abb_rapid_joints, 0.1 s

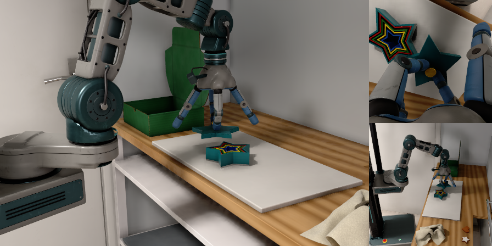R joints 53 -45 12 106 0 62 -57, 517 -182 89, 0 0 -100, 65 76 0, 14, tips 0 -17 157, 106 0 152, 0 17 157, -106 0 153. Torso joints 540. Base. Camera -392 -979 410, 68 69 -26, 70 -71 -3
MoveAbsJ [53.0,-44.9,11.8,105.7,-0.4,62.3,-56.9], vmax, fine, tool0;
g_MoveTo 14.4;
Set_thumb [0.0,-16.6,157.1];
Set_index [105.6,0.0,152.5];
Set_middle [0.0,16.8,157.4];
Set_ring [-105.6,0.0,152.5];
Set_torso [540.3];
Set_base [0.0,0.0,0.0];

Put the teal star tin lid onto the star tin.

MoveAbsJ [57.9,-43.7,11.2,106.6,-0.5,62.1,-67.4], vmax, fine, tool0;
g_MoveTo 0.0;
Set_thumb [0.0,-9.7,153.9];
Set_index [108.6,0.0,150.5];
Set_middle [0.0,4.0,151.4];
Set_ring [-109.5,0.0,150.5];
